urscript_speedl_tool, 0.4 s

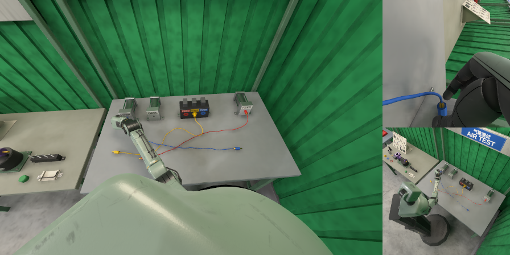R -433 733 580, -6 58 81, -100 0 -7, 19, tips 20 29 149, 20 82 150, 8 53 85, -13 49 76. Base. Head 43 54. Camera 790, 0 81 58, 100 0 0

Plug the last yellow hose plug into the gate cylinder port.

speedl(in_tool([-0.017, 0.003, -0.116, -0.22, -0.01, -0.16]), a=5)
rq_move(216)
set_thumb([0.000, 0.000, 0.000])
set_index([0.000, 0.000, 0.000])
set_middle([0.000, -0.001, 0.005])
set_ring([0.000, -0.001, 0.002])
set_base([0.000, 0.000, 0.000])
set_head([0.00, 0.00])
